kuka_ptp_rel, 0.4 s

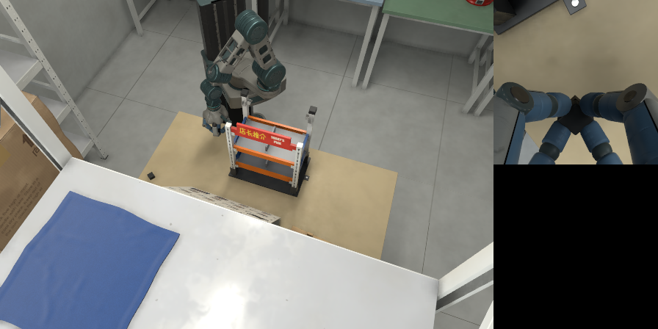R joints -23 105 10 134 -1 35 36, 260 -213 98, 2 -1 -100, -45 -90 0, 20, tips 0 -19 156, 19 0 157, 0 20 157, -20 0 157. Torso joints 585. Base. Camera 1307 -451 1481, -50 18 -85, 39 92 -4

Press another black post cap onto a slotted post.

PTP_REL {A1 -0.07, A2 -2.97, A3 -11.42, A4 -9.14, A5 0.72, A6 20.93, A7 -15.76}
GRIP(4.5)
SET_thumb({thumb_x 0.0, thumb_y 3.2, thumb_z -2.1})
SET_index({index_x -4.3, index_y 0.0, index_z -3.2})
SET_middle({middle_x 0.0, middle_y -5.0, middle_z -4.0})
SET_ring({ring_x 5.0, ring_y 0.0, ring_z -4.0})
